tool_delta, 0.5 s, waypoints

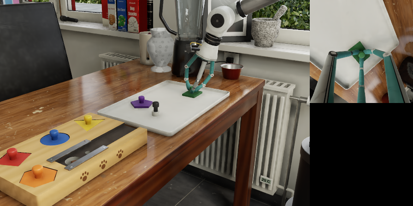R 143 405 1219, -27 94 22, 17 -18 97, 14, tips 0 -14 198, 12 7 199, -11 7 199. Base. Camera 430, 0 35 94, 100 0 0

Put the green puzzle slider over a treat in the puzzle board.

R524494450500500500486t500509497i487492495m513492495 B500500500
